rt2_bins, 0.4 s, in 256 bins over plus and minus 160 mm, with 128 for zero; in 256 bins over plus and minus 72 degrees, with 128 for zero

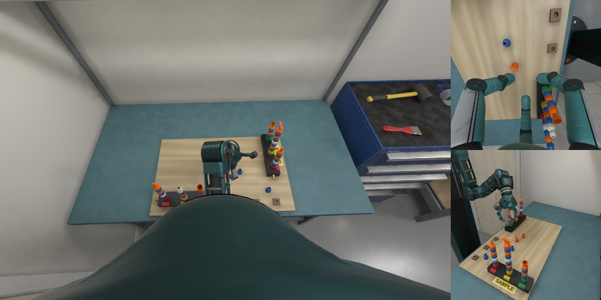R 421 -28 177, -1 1 -100, -82 57 1, 46, tips 0 -31 152, 27 16 152, -27 16 152. Base. Camera 98 -4 867, 51 -3 -86, -5 -100 0

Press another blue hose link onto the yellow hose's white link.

0 158 90 72 128 128 117 175 128 128 128 128 128 128 128 128 128 128 128 128
